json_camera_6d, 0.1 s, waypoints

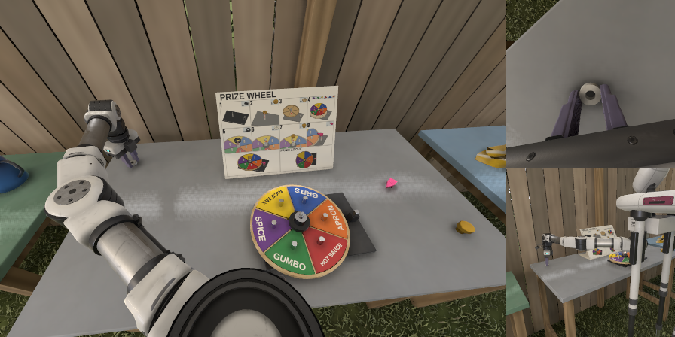R -476 -28 746, -11 66 75, 30 -69 65, 26. Base. Camera 549, 0 -68 -73
{"arm": {"position": [-0.476, -0.028, 0.746], "rotation": [-0.946, -0.297, 0.125, 0.304, -0.693, 0.653], "gripper": 0.026}, "base": [0.000, 0.000, 0.000]}

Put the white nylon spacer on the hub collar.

{"arm": {"position": [-0.464, -0.032, 0.734], "rotation": [-0.946, -0.297, 0.127, 0.306, -0.694, 0.651], "gripper": 0.015}, "base": [0.000, 0.001, 0.000]}
